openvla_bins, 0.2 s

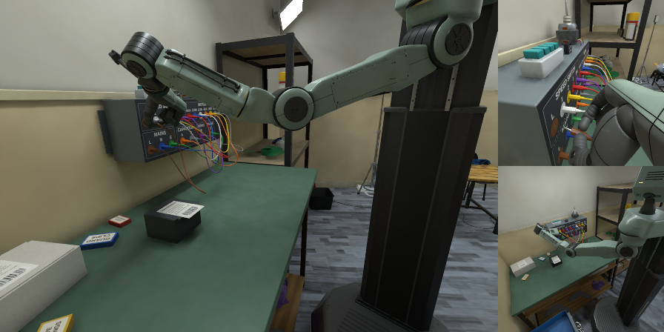R -286 -124 700, -47 70 54, 46 -33 82, 0, tips 23 41 129, 25 66 131, 8 54 75, -13 52 67. Base. Camera 1173, -3 -96 -28

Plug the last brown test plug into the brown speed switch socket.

128 128 128 128 128 128 0 128 128 128 128 128 128 128 128 128 128 128 128 128 128 128
